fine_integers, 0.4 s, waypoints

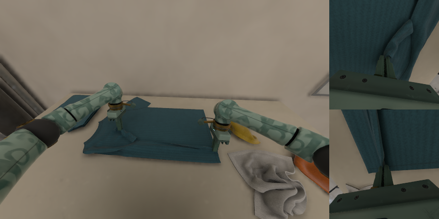R 485 -196 849, -27 0 -96, 96 4 -27, 3. L 542 309 863, -26 -2 -96, -96 -4 26, 3. Base. Head 7 40. Camera 168 11 1341, 76 9 -64, 12 -99 0
48496,-19631,84924,-20292,-21229,2775,313,54244,30933,86331,21214,-20235,-2633,337,0,0,0,1220,6986

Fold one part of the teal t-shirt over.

48680,-19614,84659,-20159,-21081,3064,50,55233,30998,85030,21081,-20100,-2855,54,-2,0,0,1245,6986
